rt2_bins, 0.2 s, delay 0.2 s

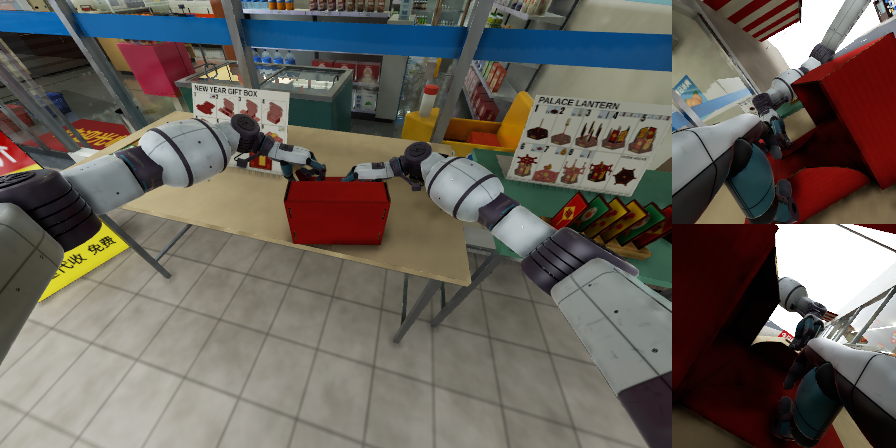R 834 -52 824, 3 49 -87, 1 87 49, 5, tips 25 39 130, 26 77 135, 9 54 93. L 835 85 874, 0 -36 -93, 2 93 -36, 22, tips 24 -30 130, 25 -90 135, 9 -55 92. Base. Head 0 48. Camera 221 0 1347, 67 0 -74, 0 -100 0

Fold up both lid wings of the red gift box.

0 128 128 128 128 128 128 220 128 128 128 128 128 128 128 128 128 127 117 117 115 129 128 214 128 128 128 128 128 129 128 128 125 128 128 128 128 128
